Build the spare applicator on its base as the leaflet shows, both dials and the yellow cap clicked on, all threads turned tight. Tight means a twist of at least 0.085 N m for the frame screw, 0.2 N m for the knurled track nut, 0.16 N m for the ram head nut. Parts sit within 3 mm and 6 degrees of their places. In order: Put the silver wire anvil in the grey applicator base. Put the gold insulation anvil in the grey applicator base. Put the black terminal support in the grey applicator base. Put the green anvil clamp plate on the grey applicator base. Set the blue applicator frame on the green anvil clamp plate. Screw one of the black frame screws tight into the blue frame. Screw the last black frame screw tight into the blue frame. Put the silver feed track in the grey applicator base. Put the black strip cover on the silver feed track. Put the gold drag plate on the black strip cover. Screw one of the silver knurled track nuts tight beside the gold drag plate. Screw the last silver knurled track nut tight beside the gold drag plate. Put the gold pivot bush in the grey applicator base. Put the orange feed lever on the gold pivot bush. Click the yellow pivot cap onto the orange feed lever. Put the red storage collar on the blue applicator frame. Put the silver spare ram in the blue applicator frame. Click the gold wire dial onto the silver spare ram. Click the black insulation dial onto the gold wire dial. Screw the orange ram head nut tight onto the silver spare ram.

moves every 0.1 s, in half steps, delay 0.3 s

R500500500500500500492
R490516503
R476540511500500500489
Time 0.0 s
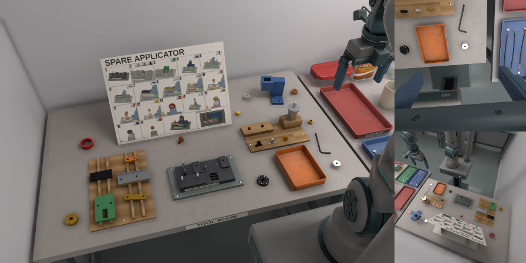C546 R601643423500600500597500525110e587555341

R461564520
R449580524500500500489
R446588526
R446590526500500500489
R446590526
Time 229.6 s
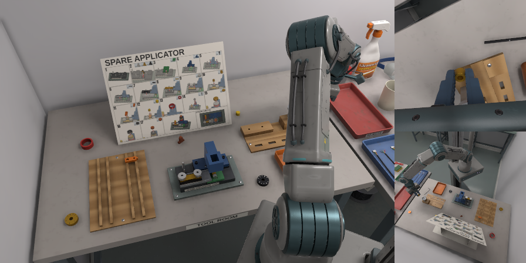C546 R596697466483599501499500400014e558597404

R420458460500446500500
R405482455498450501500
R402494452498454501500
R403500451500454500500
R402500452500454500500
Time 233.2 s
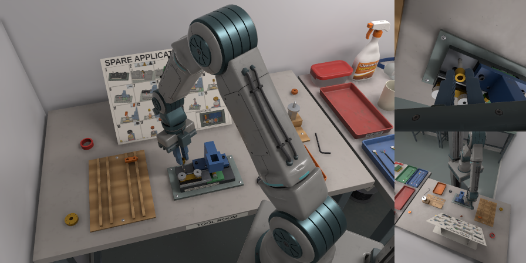C546 R481706410512599487572500569014e506579374

R500532500
R500524500
R500514500
hold
hold
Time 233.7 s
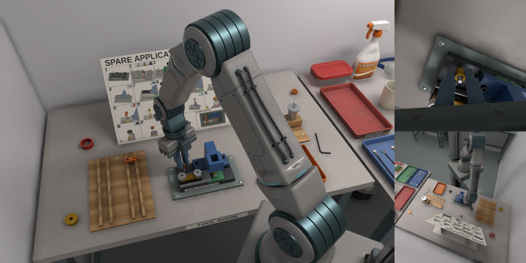C546 R481713410512598487572500569014e504583377

R500500500500500500510
R500500500500500500509
hold
hold
R500496500
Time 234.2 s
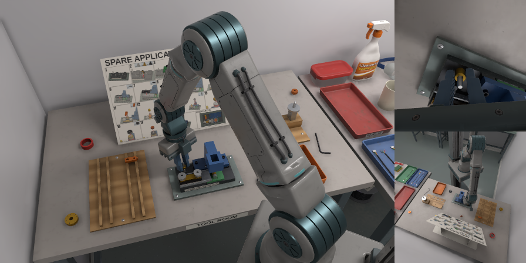C546 R481714410512599487572500569023e504583378

R497478502501496502500
R490458506501486502500
R467444512503464505503
R443444516507442508504
R421468522507434508500
R407496523505436509500
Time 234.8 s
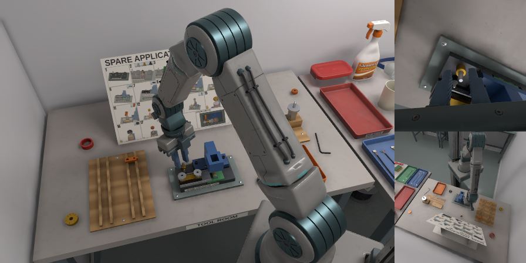C546 R478707411511599490563501577027e506580374

R399518525503440510500
R399522525501444511504
R401524524501442511500
R407528523501440511500
R423528518500452509500
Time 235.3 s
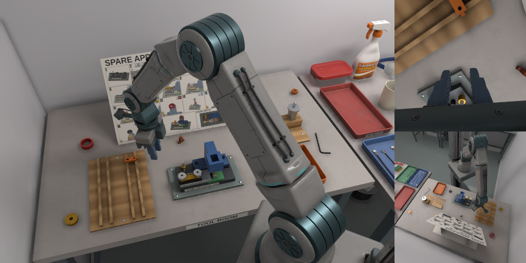C546 R455705417506600499513501599031e500585377

R443524514499468507500
R468516509
R489506501501496502500
hold
R502498499500500500500
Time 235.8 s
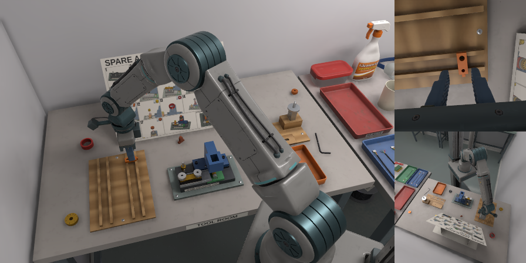C546 R437712421499600500476500597031e494596384

hold
hold
R498520501
R497536502
R498538504
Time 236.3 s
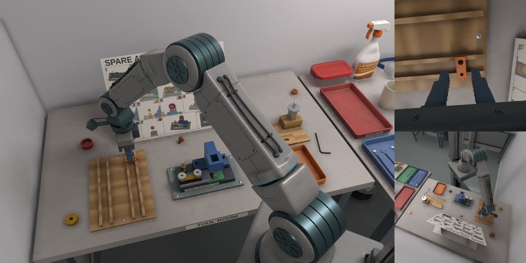C546 R437712421499600500476500597031e494596384

R498524501
R500510500
hold
hold
R500500500500500500469
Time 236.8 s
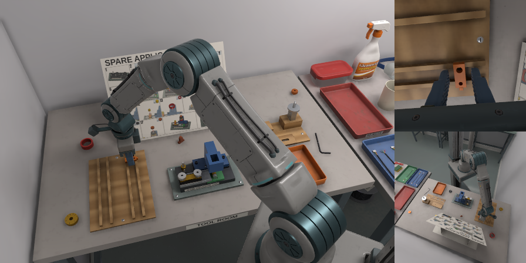C546 R437718421499600500476500597031e492601386

hold
R500500500
hold
hold
hold
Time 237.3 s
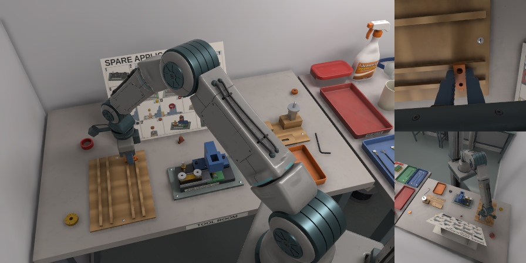C546 R437719422499600500476500597015e492601386

R500478500
R504458500500504500500
R526450492500526500500
R550458483500552500500
R570466477500572500500
R581474472500584500500
R590478472500588500500
